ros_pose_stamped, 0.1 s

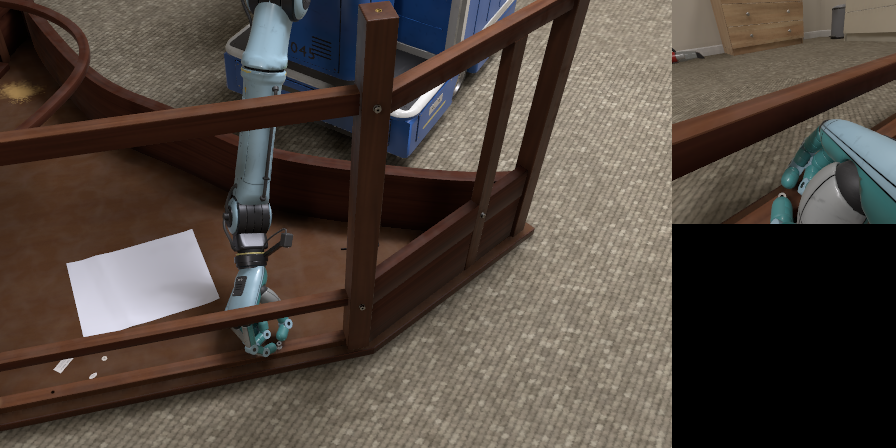R 974 315 48, 4 63 -77, 100 -5 1, 4, tips 21 41 128, 21 72 130, 8 52 88, -12 49 76, -25 46 69. Camera 1666 823 1287, -60 -34 -72, -51 86 2
pose: {position: {x: 0.9740, y: 0.3150, z: 0.0476}, orientation: {x: -0.683, y: -0.649, z: -0.245, w: 0.229}}
gripper: {position: 0.0036}
thumb: {thumb_x: 0.0206, thumb_y: 0.0405, thumb_z: 0.1283}
index: {index_x: 0.0213, index_y: 0.0717, index_z: 0.1295}
middle: {middle_x: 0.0079, middle_y: 0.0521, middle_z: 0.0878}
ring: {ring_x: -0.0117, ring_y: 0.0489, ring_z: 0.0756}
little: {little_x: -0.0253, little_y: 0.0464, little_z: 0.0692}

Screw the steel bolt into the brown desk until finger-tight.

pose: {position: {x: 0.9724, y: 0.3150, z: 0.0473}, orientation: {x: -0.673, y: -0.657, z: -0.243, w: 0.237}}
gripper: {position: 0.0038}
thumb: {thumb_x: 0.0208, thumb_y: 0.0402, thumb_z: 0.1285}
index: {index_x: 0.0211, index_y: 0.0715, index_z: 0.1294}
middle: {middle_x: 0.0078, middle_y: 0.0523, middle_z: 0.0881}
ring: {ring_x: -0.0117, ring_y: 0.0490, ring_z: 0.0770}
little: {little_x: -0.0255, little_y: 0.0466, little_z: 0.0700}
